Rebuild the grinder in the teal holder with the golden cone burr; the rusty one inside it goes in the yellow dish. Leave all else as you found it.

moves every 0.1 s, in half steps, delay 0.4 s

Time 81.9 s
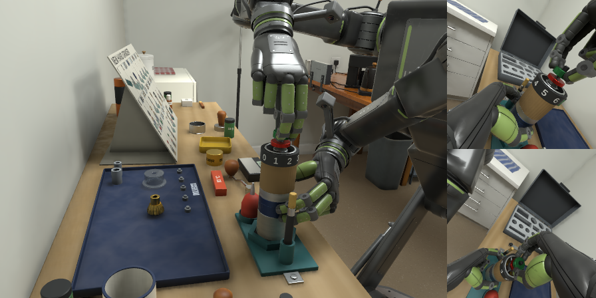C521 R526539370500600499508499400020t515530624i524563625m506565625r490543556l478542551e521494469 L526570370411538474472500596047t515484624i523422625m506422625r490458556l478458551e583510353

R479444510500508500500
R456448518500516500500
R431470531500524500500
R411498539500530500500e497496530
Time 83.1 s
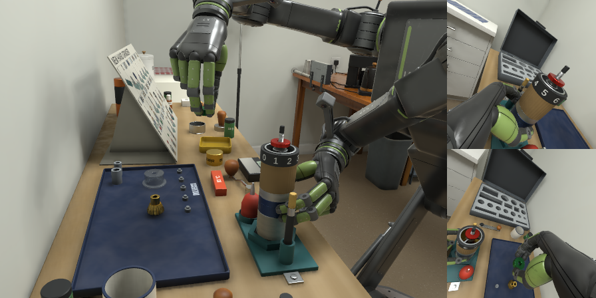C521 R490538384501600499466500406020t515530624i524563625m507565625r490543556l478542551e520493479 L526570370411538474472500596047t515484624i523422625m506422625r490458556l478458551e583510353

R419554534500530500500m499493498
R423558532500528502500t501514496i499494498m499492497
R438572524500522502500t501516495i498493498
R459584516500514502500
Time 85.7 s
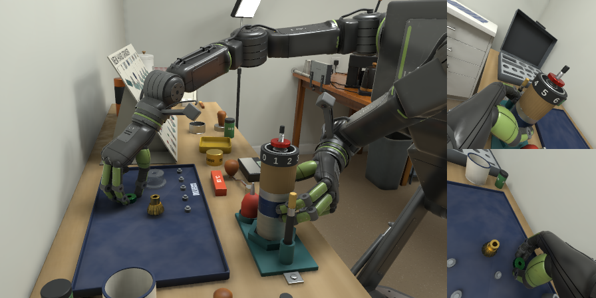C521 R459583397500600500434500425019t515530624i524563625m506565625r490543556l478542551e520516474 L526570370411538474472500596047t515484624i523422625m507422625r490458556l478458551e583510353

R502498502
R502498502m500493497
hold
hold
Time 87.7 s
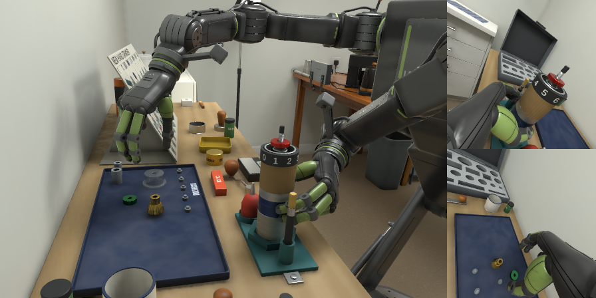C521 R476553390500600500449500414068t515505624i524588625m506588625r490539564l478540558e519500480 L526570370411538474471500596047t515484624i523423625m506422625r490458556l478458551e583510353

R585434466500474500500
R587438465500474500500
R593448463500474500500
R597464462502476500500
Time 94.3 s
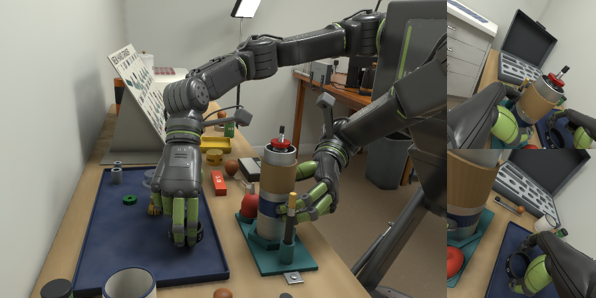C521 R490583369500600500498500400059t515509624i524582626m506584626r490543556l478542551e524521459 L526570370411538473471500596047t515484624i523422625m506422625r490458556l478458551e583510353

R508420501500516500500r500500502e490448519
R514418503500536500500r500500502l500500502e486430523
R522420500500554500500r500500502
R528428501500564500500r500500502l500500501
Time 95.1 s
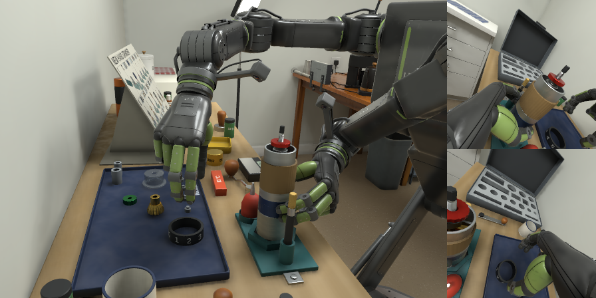C521 R493558370500600500468500405069t515505624i524588626m506589626r490541564l478540559e521500466 L526570370411538473471500596047t515484624i524422625m507422625r490458556l478458551e583510353

R538424500500588498500r500500501e534442438
R542426498500588500500e543444429
R558438498500588500500e551454421
R576454501500586498500e554468418
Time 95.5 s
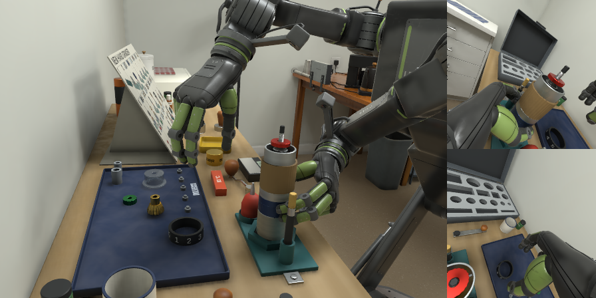C521 R500544370500600500423499436069t515505624i524588626m506589626r490540565l478539559e524488461 L526570370411538473471500596047t515484624i523422625m507422625r490458556l478458551e583510353

R592486499500584498500e552498415
R594520499500580498500e544532417
R566554500502568498500
R532574501502556498500
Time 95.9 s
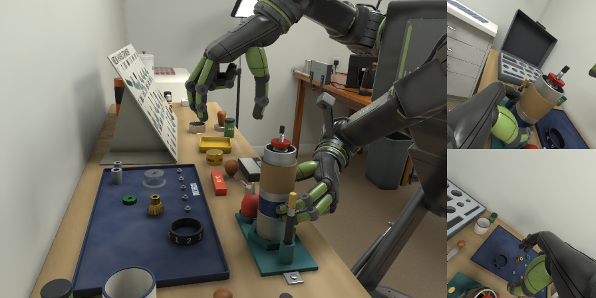C521 R510530370499600499400499496069t515505624i524588626m506589626r490540566l478539559e534478446 L526570370411538473471500596047t515484624i523422625m507422625r490458556l478458551e583510353

R512572503500544498500 L502502504
R504556504500532498500
R502534504500518498500
R502518502500510498500
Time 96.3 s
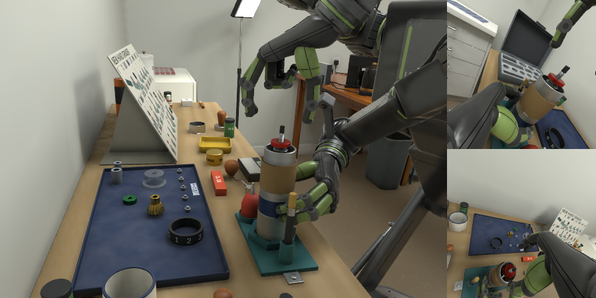C521 R525536369499600500412499548069t515505624i524588626m506589626r490540566l478539559e541486432 L526570370411538473471500596047t515484624i523423625m507422625r490458556l478458551e583510353

R500506502
hold
hold
hold
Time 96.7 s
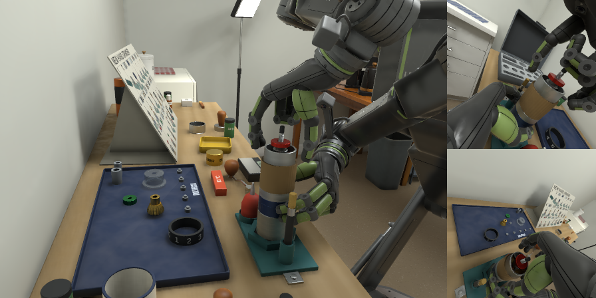C521 R526547369500600500425500566069t515505624i524588626m506589626r490540566l478539559e542493428 L526570370411538473471500596047t515484624i523422625m507422625r490458556l478458551e583510353

hold
hold
R500498504
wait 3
Rt500512500i500490500m500488500
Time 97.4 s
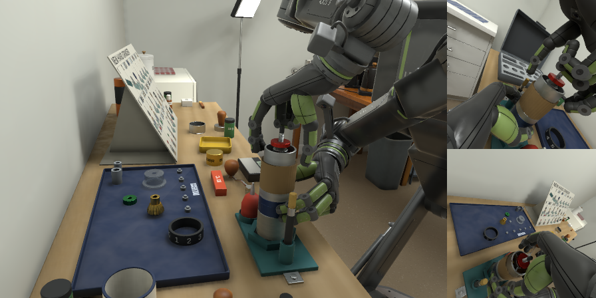C521 R526548369500600500425500566069t515505624i524588626m506589626r490540566l478539559e542493428 L526570370411538473471500596047t515484624i523422625m507422625r490458556l478458551e583510353

hold
Rt500511500i500490500m500488500
Rt500510500i500489500m500493500
Rt500508500i500494500m500499500
Rt501505499i499496499m500496498
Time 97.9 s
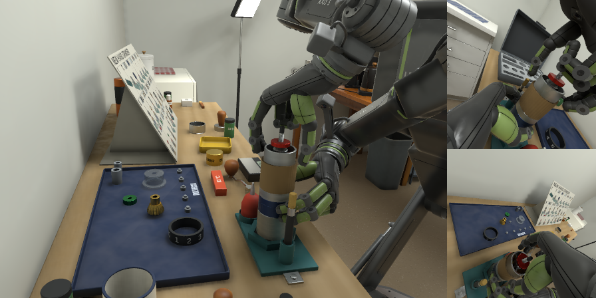C521 R526548369500600500425500566051t515514625i524580626m506579626r490540566l478539559e542493428 L526570370411538473471500596047t515484624i523422625m507422625r490458556l478458551e583510353

Rt502519495i498490497m500489496r500500497l501500498
Rt503532490i498483495m499482494
Rt503535489i498481496m499481494r500500497l501500497
Rt504536488i498480495m499480493r500500497
Rr500500497l500500498
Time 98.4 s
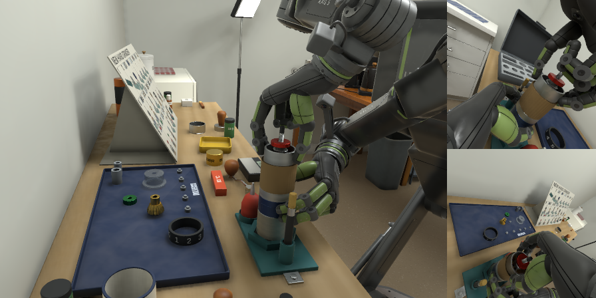C521 R526548369500600500425500566042t515518624i524575625m506576625r490540565l479540558e542493428 L526570370411538473471500596047t515484624i523422625m507422625r490458556l478458551e583510353

Rr500500497l500500498
Rr500500497l500500498
hold
Rm500480494r500501497l500501498
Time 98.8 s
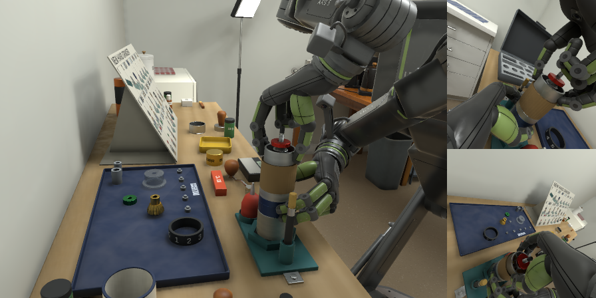C521 R526548369500600500425500566041t514519624i524575625m505575625r490540561l479540555e542493428 L526570370411538473471500596047t515484624i523422625m507422625r490458556l478458551e583510353

hold
R502498502500492500500
R502498502500476500500r499501499l500501499
R502496502500464500500
R502498502500460500500
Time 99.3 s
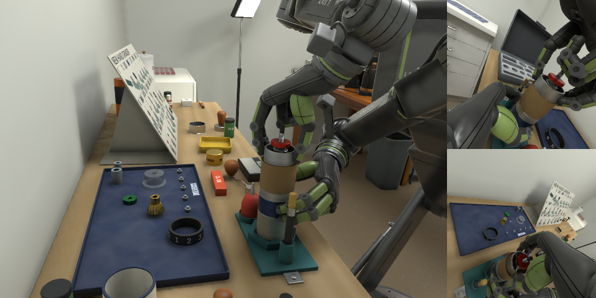C521 R526548369500600500425500566041t514519624i524575625m505575625r490541557l479541552e542493428 L526570370411538473471500596047t515484624i523422625m507422625r490458556l478458551e583510353

R502498500500460500500t500535488i498479495r500502499e476506526
R502496498498458500500t497535488m501483494l500500499
R502496498498458500500t495536488e481486530
R502498500500458502500
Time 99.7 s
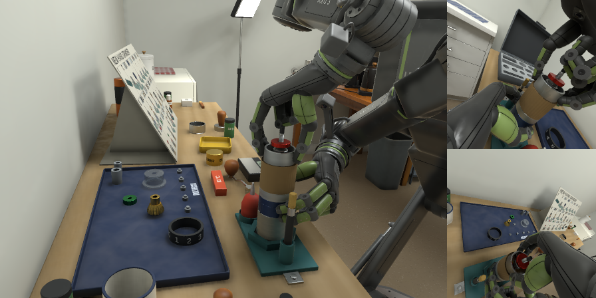C521 R526548370500600500414500551040t519519624i523575625m505573625r490542557l478541552e539491433 L526570370411538473471500596047t515484624i523422625m507422625r490458556l478458551e583510353

R502498500500458502500t494536488
R502496500500458500500 Lt498470493i499517497m499516497
R502498500500466500500
hold
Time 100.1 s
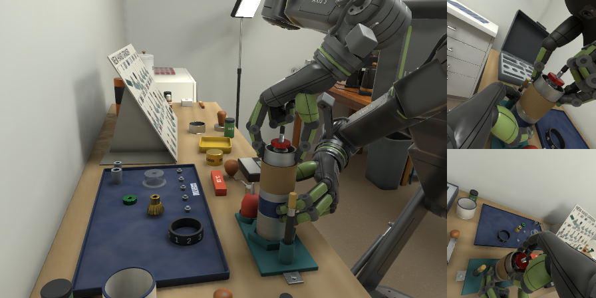C521 R526548370500600500402500520040t520519624i523575625m505573625r490543556l478542551e534490439 L526570370412538473471500596047t516484624i523422625m506422625r490458556l478458551e583510353

hold
Rt502535488i498480495m501480493
hold
R502498502500478500500t502530491i498483496m500483494
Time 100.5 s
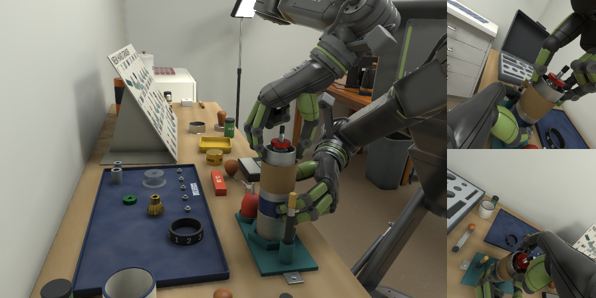C521 R526548370500600500400500497040t513519624i524574625m505575626r490543556l478541551e531490444 L526570370412538473471500596047t515484624i524422625m506422625r490458556l478458551e583510353

R502498500500438498500t502527493i497485497m499485496e475496549
R502498502500412498500t503525494i497486497m500486496
R502498504500404500500t503523494i498487497
R504498502500402500500i498488497m500487496e471512575
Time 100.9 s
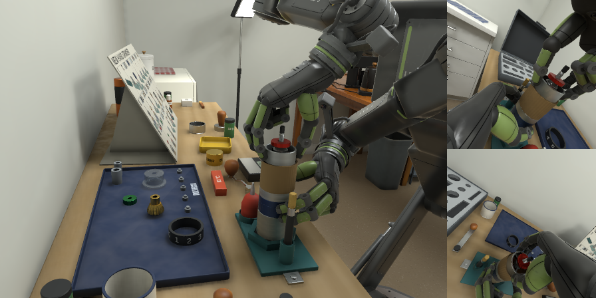C521 R526548369500600500400500496040t512519624i525574625m507575625r490543556l478541551e530489445 L526570370411538473471500596047t515484624i524422625m506422625r490458556l478458551e583510353

R504498502500400500500t502522495i498488498
R504498504500406500500t502521496m500488497e483520552
R502498502500414500500i498489498
R502500502502418500500e492528519
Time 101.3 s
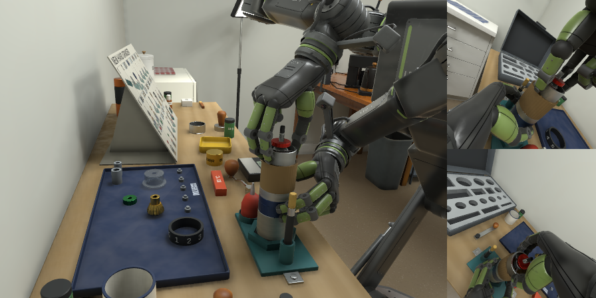C521 R526548370500600500422500437041t513519624i524574625m507575626r490543556l478541551e524490461 L526570370412538473471500596047t515484624i524422625m506422626r490458556l478458551e583510353

R502500502502420500500
R502500502500422500500t502521495m500489497e499532488
R502500504500418500500
R504500504502410502500t503520496
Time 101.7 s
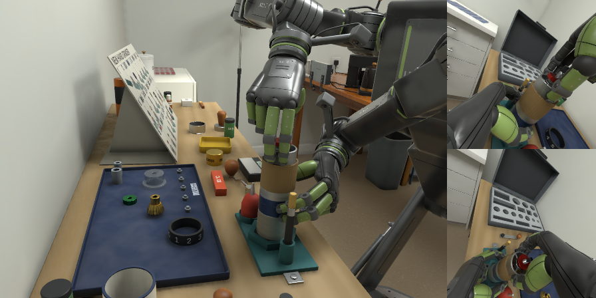C521 R526547370500600500486500401041t513518624i524574625m506574625r490543556l478541551e521495469 L526570370412538473471500596047t515484624i524422625m506422626r490458556l478458551e583510353

R502500504502406502500
R502500502502402500500e528520413
R502500502502404500500
R502502502500412500500
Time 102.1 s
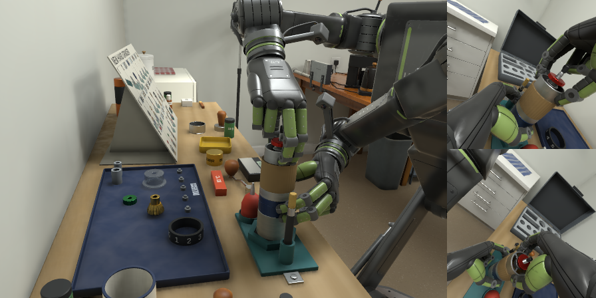C521 R526547370500600500537499407041t514518624i524574625m506574625r490543556l478541551e521503464 L526570370411538473471500596047t515484624i524422625m506422626r490458556l478458551e583510353

R502500504500422502500
R503500506502450502500
R502500504502480502500
hold
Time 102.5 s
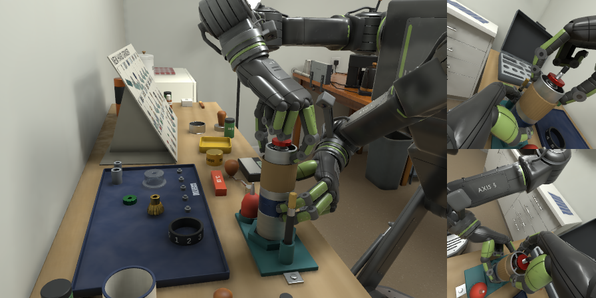C521 R526547370501600500588499453042t515518624i523574625m506574625r490543556l478541551e528506445 L526570370411538473471500596047t515484624i524423625m506422626r490458556l478458551e583510353

hold
R502498502500500500500
Rt500521496m500491498
hold
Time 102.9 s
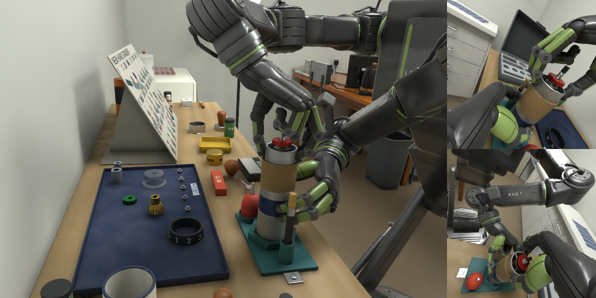C521 R526547370501600499598499481042t515517624i523574625m506574625r490543556l478541551e534504436 L526570370411538473471500596047t515484624i524423625m506422626r490458556l478458551e583510353

hold
R500500504500504502500t500519496i499491498
R500500504500508502500t500509499i500496499m500496499 Lt500469492i498517496
R500500504500520502500t500499500i500501500m500501500
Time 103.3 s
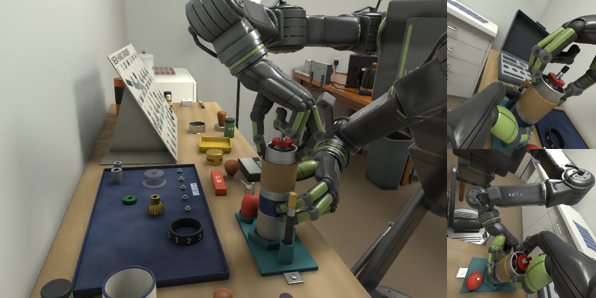C521 R526547370501600499598499481042t515517625i523574625m506573626r490543556l478541551e534504436 L526570370411538473471500596047t515484624i524423625m506422626r490458556l478458551e583510353

R500500504500538502500t501498500i500503500m500503500
R500500504500564502500t502496500i500505500m500504500
R500498502500586500500t502495500i500507500m500507500r500499502l500499501e453506597
R500496502498598500500t501497500i500505500r500498506l501498505
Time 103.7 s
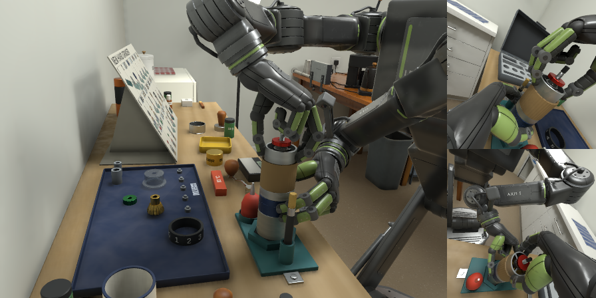C521 R526547370500600500596500471045t513515625i524575625m506575626r490543556l478541551e532505439 L526570370411538473471500596047t515484624i524423625m506422626r490458556l478458551e583510353

R502496500498600500500i500502500m501503500r500499504l501499504
R504496500496594500500t500501500r500497504l501498503e481464572
R504496500496586500500r500498504l500499504
R502496500498582500500
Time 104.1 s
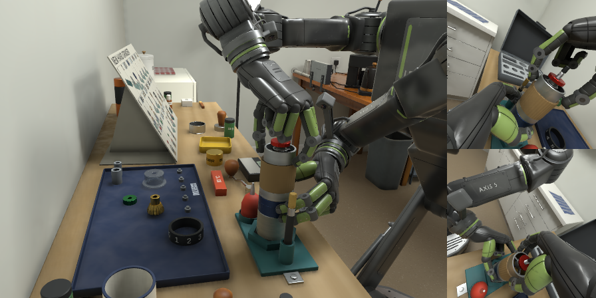C521 R526548370500600501567501426056t515511625i524581625m506581626r490542558l478540553e523506458 L526570370411538473471500596047t515484624i524422625m506422626r490458556l478458551e583510353

R502498498500580500500l500501503e505448510
R502496498498578500500r500500502e507460493
R502498500498582500500l501500501e504504480
R502496500498592498500r500501501e504528461
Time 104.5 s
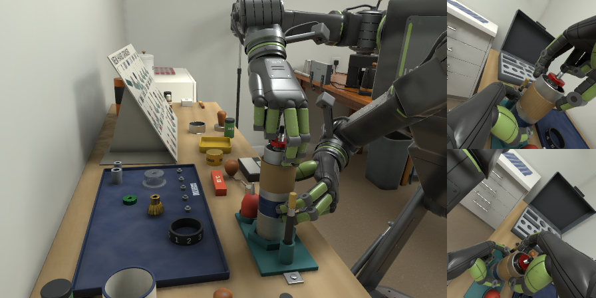C521 R526548370500600500508500400055t515512625i524581625m507582626r490540564l478539558e520498469 L526570370411538473471500596047t515484624i524422625m506422626r490458556l478458551e583510353

R500496498498600498500
R500496498498604500500 Li498518496m500517495
R500498498500606500500e532486415
R502498500500606500500e541478410
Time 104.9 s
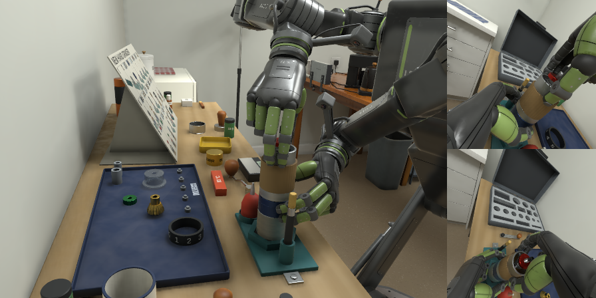C521 R526548370500600500448500414055t515512625i524581625m507582626r490540566l479539560e521496466 L526570370411538473471500596047t515484624i524422625m506422626r490458556l478458551e583510353

R502498502500606500500
R502498502502606500500e552498413
R502498502502606498500e556502416
R502498502500604500500
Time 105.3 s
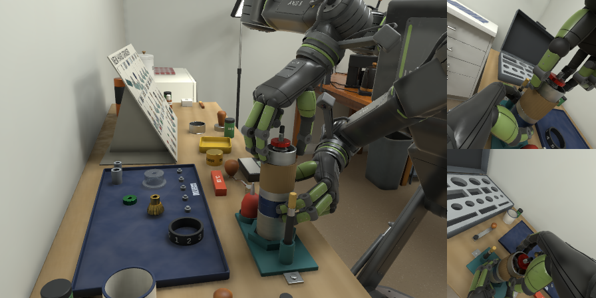C521 R526548369500600499403500474055t515512625i524581625m507582626r490540566l479539560e527493450 L526570370411538473471500596047t515484624i524423625m507422625r490458556l478458551e583510353

R502500504500584500500
R502500504500544500500
hold
hold
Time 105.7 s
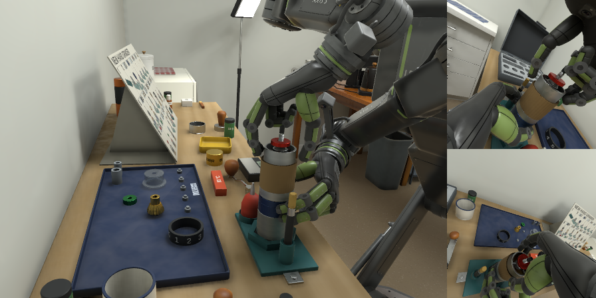C521 R526547369500600499414500550055t515512625i524581625m507582626r490540566l479539560e538494432 L526570370411538473471500596047t515484624i524423625m507422625r490458556l478458551e583510353

Rt500505500i500495500m500495500
Rt500510500i500490500
Rt499505500i500495500m500494500
Rt499504500i500501500m500494500
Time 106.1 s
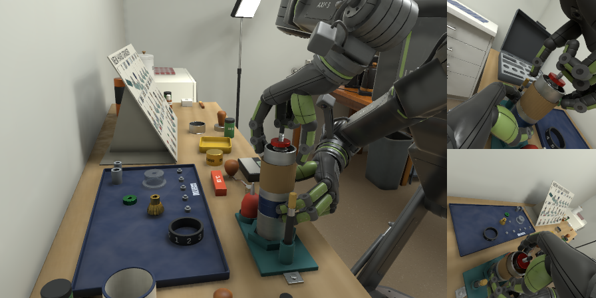C521 R526548369500600500425500566055t515512625i524581625m507582626r490540566l479539560e542496428 L526570370411538473471500596047t515484624i524423625m507422625r490458556l478458551e583510353

Rt500502499i500498499m500498499
Rt501511498i499493499m500496498r500500498l500500498
Rt501518496i499490498m499492497r500500497
Rt501520496i499489499m499490498r500500497l501500497
R502496502500496500500t501520496m500490498r500500497
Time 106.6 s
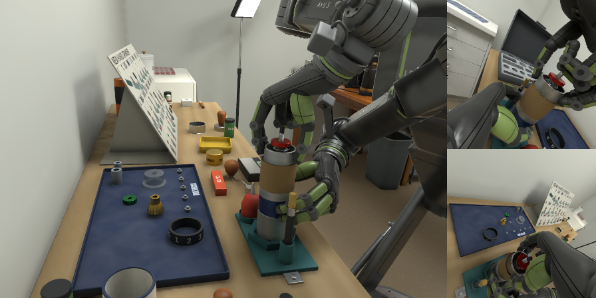C521 R526548369500600500425500566044t515518624i524576625m507577625r490540565l479539559e541496428 L526570370411538473471500596047t515484624i524423625m507422625r490458556l478458551e583510353

R502496502500460500500r500500497l501501497
R500496502500416500500i499489498m500490497r500500497e457474554
R500496502500394500500r500500497l500500498
R502496502500392500500r500501497l500500498
R502496502500392500500e452490585
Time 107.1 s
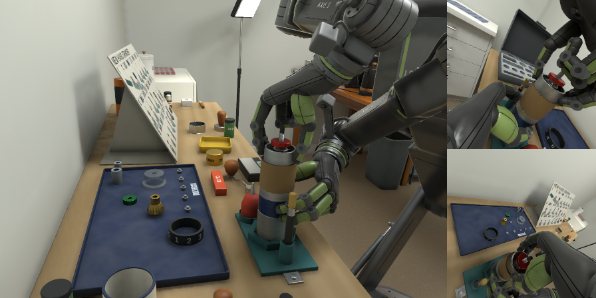C521 R526548369500600500418500557042t516519624i524576626m506576625r490540561l479539556e540495431 L526570370411538473471500596047t515485624i524423625m507422625r490458556l478458551e583510353

R502496502502390500500
R504498502502390500500r499501499l500501499
R504498502500392500500e470516579
R504498502500398500500e479512568
